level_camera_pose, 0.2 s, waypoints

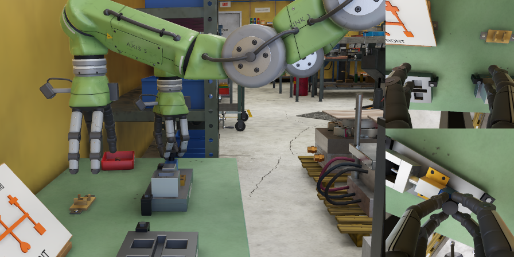R -57 260 1090, 0 100 -1, -46 1 89, 3, tips 18 -8 148, 18 11 147, -18 10 147, -18 -9 147. L -184 201 821, 0 100 0, 3 0 100, 126, tips 18 74 147, 18 -74 147, -18 -74 147, -18 74 147. Base. Camera 353, 0 18 98, 100 2 0
R486565523500600499454501589003t500500500i500500500m500500500r500500500 L454550455500600500503500600126t500500500i500500500m500500500r500500500 B500500500

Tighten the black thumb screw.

R486565523500600499456501590000t500508496i500491496m500489495r500511495
